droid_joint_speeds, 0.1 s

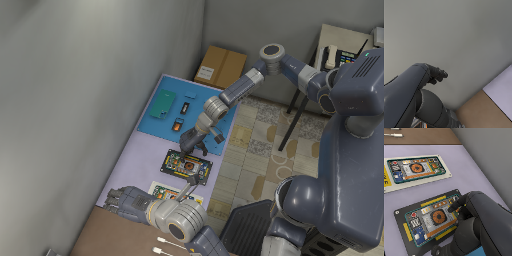R joints 24 72 -98 90 67 -51 26, 450 38 866, -20 3 -98, 67 73 -12, 48, tips 17 4 124, 15 90 126, 7 44 74, -10 40 66, -21 39 59. L joints 92 85 -57 110 82 -73 17, 453 390 1158, 26 0 -97, -97 0 -26, 96, tips 15 12 123, 21 -106 124, 4 -106 125, -12 -107 122, -28 -104 102. Torso joints 585. Base. Camera 195 613 2029, 23 -50 -84, -88 -48 4

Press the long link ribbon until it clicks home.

[0.19, -0.37, 0.02, 0.59, -1.14, -0.56, 2.05, 0.49, 0.000, 0.000, 0.000, 0.000, 0.000, 0.000, 0.000, 0.000, 0.000, 0.000, 0.000, 0.000, 0.000, 0.000, 0.000, 0.00, 0.00, 0.00, 0.00, 0.00, 0.00, 0.00, 0.00, 0.000, 0.000, 0.000, 0.000, 0.000, 0.000, 0.000, 0.000, 0.000, 0.000, 0.000, 0.000, 0.000, 0.000, 0.000, 0.000, 0.000, 0.000, 0.00]
